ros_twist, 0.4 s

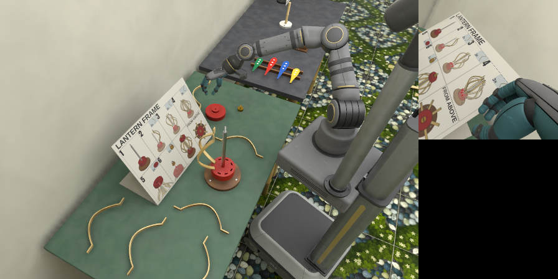R 537 192 212, 3 27 -96, 61 76 23, 15, tips 13 25 104, 20 53 105, 5 53 105. Base. Camera -162 863 1066, 46 -44 -77, -69 -72 0

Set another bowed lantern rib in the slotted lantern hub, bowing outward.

twist: {linear: {x: 0.149, y: -0.065, z: -0.153}, angular: {x: -0.41, y: -0.06, z: -0.34}}
gripper: {position: 0.015}
thumb: {thumb_x: 0.000, thumb_y: 0.000, thumb_z: 0.000}
index: {index_x: 0.000, index_y: 0.000, index_z: 0.000}
middle: {middle_x: 0.000, middle_y: 0.000, middle_z: 0.000}
cmd_vel: {linear: {x: 0.000, y: 0.000}, angular: {z: 0.000}}
